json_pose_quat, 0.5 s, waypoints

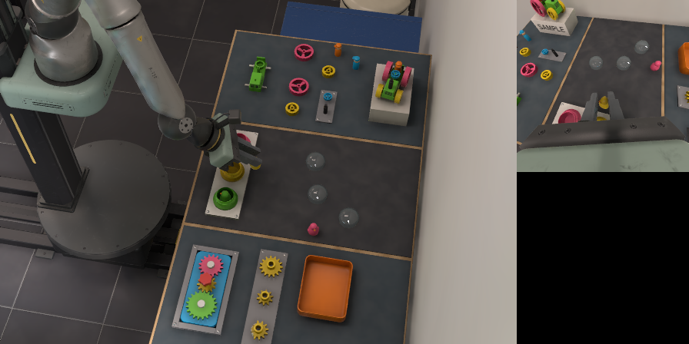R 537 -198 86, 65 22 -73, 32 -95 0, 18. Base. Camera 758 -1122 1514, -12 52 -84, 98 19 -2
{"arm": {"position": [0.537, -0.198, 0.086], "rotation": [0.059, -0.917, -0.150, -0.364], "gripper": 0.018}, "base": [0.000, 0.000, 0.000]}

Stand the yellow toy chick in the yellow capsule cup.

{"arm": {"position": [0.483, -0.197, 0.071], "rotation": [0.062, -0.916, -0.158, -0.363], "gripper": 0.012}}
